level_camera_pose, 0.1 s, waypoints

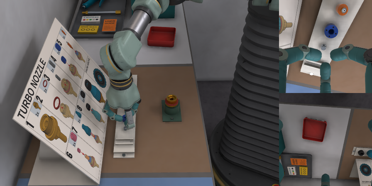R 142 470 1079, 0 100 0, -46 0 -89, 142, tips 0 -82 147, 71 41 147, -71 41 147. L -67 701 636, 1 100 0, 64 -1 77, 17, tips 0 17 133, 14 -8 132, -14 -8 132. Base. Camera 1526, -3 68 73, 100 4 0
R535617520500600500454500411142t500500500i500500500m500500500 L483675409501600500564499577017t500500500i500500500m500500500 B500500500

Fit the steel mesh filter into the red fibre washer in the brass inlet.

L482679408500600500563500577017i500499500
